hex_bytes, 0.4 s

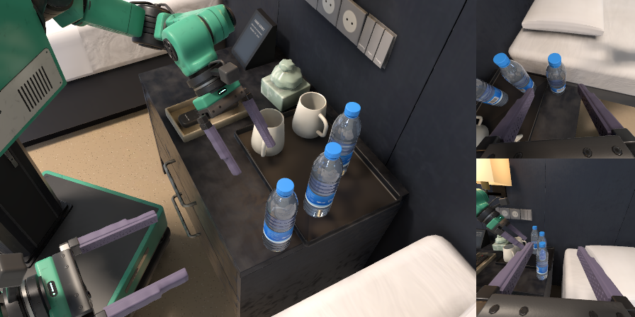R -94 461 220, 85 10 51, 51 3 -86, 80. L 27 564 453, 49 72 -49, -71 0 -71, 80. Camera 789, 0 79 62, 100 0 0

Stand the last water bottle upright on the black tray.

8008007FF80080080000080081CA9D800800800010
